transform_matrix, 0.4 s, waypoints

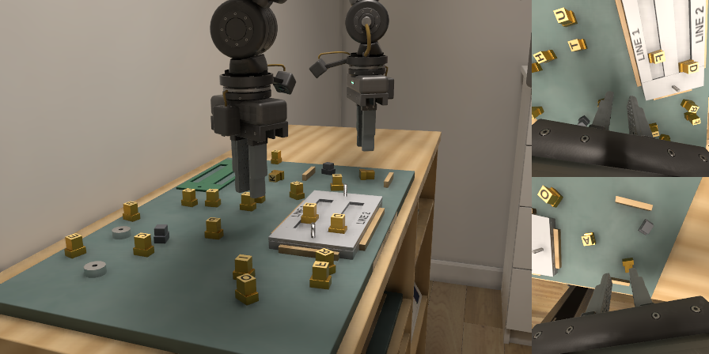R 359 -301 89, -1 1 -100, 26 -96 -1, 28. L 507 -23 87, 0 0 -100, -77 64 0, 23. Base. Camera 337 671 307, 20 -94 -28, -98 -20 -3
right matrix: 0.965 0.263 -0.006 0.359 0.263 -0.965 0.005 -0.301 -0.004 -0.006 -1.000 0.089; gripper: 0.028
left matrix: -0.643 -0.766 0.003 0.507 -0.766 0.643 0.002 -0.023 -0.003 -0.001 -1.000 0.087; gripper: 0.023
base: 0.000 0.000 0.000

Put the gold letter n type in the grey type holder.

right matrix: 0.980 0.197 0.001 0.354 0.197 -0.980 -0.002 -0.318 0.001 0.002 -1.000 0.082
left matrix: -0.643 -0.766 0.002 0.507 -0.766 0.643 0.001 -0.022 -0.002 0.000 -1.000 0.087
